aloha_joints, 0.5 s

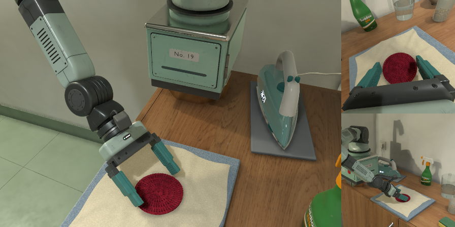R joints 153 81 43 121 44 10 23, 37 -422 846, 76 -31 -57, -37 -93 0, 94. Camera 201 -762 1352, -27 71 -65, 94 35 -1
[2.667, 1.414, 0.749, 2.114, 0.762, 0.181, 0.403, 1.00]

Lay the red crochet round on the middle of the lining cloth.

[2.730, 1.152, 0.737, 2.216, 0.775, 0.346, 0.485, 1.00]
